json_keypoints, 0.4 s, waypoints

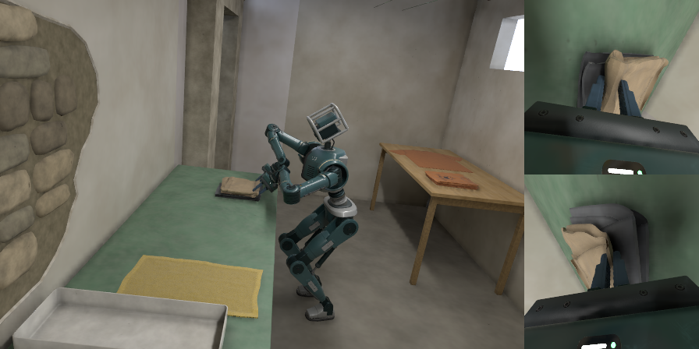R 410 -130 54, 71 -13 -69, -68 14 -72, 7. L 446 53 50, 71 -13 -70, 68 -14 72, 24. Base. Camera 799 2171 866, -17 -94 -31, -98 14 10
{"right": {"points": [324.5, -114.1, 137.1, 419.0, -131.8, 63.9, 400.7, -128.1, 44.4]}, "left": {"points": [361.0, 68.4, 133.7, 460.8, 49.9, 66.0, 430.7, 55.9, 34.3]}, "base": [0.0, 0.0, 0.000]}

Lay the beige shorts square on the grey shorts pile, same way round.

{"right": {"points": [324.4, -114.4, 137.5, 424.3, -133.1, 70.0, 394.5, -127.1, 38.5]}, "left": {"points": [360.9, 68.4, 134.9, 461.3, 49.9, 67.7, 429.5, 55.9, 34.5]}, "base": [0.0, -0.2, 0.000]}
